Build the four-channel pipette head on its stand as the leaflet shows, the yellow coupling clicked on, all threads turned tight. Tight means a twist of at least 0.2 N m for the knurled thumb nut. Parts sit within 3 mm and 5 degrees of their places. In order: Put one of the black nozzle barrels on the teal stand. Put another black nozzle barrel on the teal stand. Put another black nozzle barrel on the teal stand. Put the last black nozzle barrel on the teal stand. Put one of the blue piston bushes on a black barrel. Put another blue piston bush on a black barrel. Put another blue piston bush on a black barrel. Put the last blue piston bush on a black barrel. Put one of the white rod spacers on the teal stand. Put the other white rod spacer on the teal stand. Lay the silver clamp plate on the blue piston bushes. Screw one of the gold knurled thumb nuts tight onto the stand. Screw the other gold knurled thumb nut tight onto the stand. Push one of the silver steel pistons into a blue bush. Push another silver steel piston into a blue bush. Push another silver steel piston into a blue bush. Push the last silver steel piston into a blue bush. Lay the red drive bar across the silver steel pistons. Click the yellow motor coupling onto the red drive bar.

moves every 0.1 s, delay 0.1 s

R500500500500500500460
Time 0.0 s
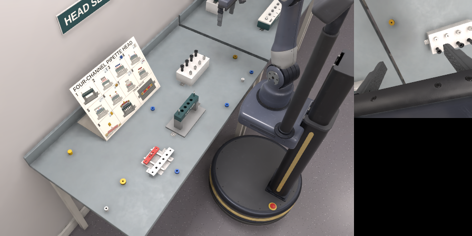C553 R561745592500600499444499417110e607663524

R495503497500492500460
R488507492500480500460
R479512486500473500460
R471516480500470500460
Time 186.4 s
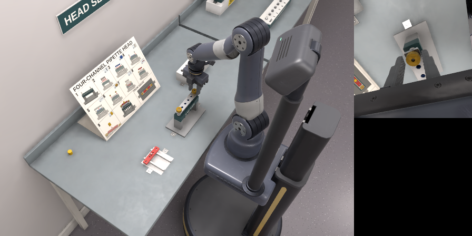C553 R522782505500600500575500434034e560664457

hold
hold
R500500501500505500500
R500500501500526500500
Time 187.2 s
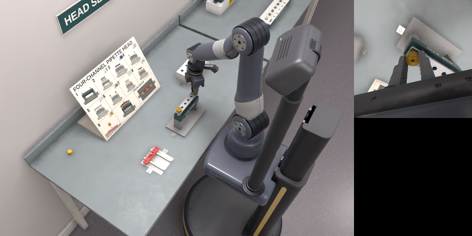C553 R522782504500600500517500401023e559664458

R500500500501555501500
R500500500501556501500
R500500500500555500500
R500500500500555500500
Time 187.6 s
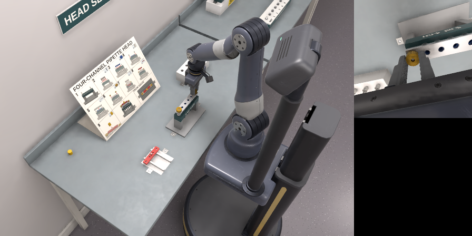C553 R522782505500600500439500421023e559664457

R500500500500556500500
R500500500501556500500
R500500500501555501500
R500500500500555501500
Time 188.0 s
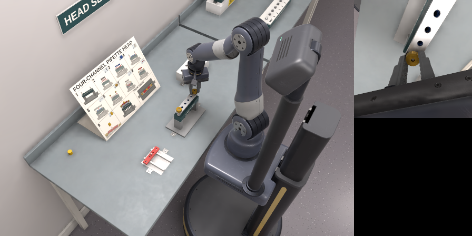C553 R522782505500600500400500493023e559664458

R500500500500555501500
R500500500500555501500
R500500500501556501500
R500500500501556501500
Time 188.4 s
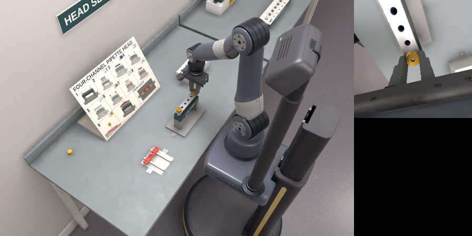C553 R522782505500600500427501569023e559664458

R500500500501556501500
R500500500501556501500
R500500500501556500500
R500500500501556500500
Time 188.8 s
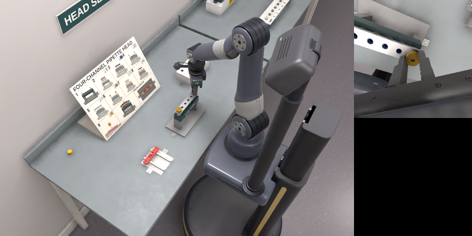C553 R522782504500600500503500600023e559664458

R500500500501550500500
R500500500501529500500
R500500501501510500500
hold
